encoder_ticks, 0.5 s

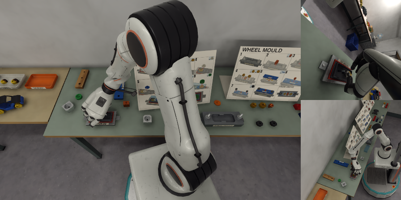R joints -19 23 122 -102 -65 17, 443 309 819, 32 40 -86, -81 59 -3, 13, tips 24 42 155, 24 92 156, 9 62 105, -14 57 94, -30 55 84. Torso joints 469. Camera 9 138 1523, 53 -16 -83, -28 -96 0
1835,2305,3436,884,1312,2237,13,24,42,155,24,92,156,9,62,105,-14,57,94,-30,55,84,469

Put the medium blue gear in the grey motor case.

1921,2193,3442,869,1166,2374,14,24,41,155,24,91,156,9,62,106,-14,57,94,-30,56,84,469
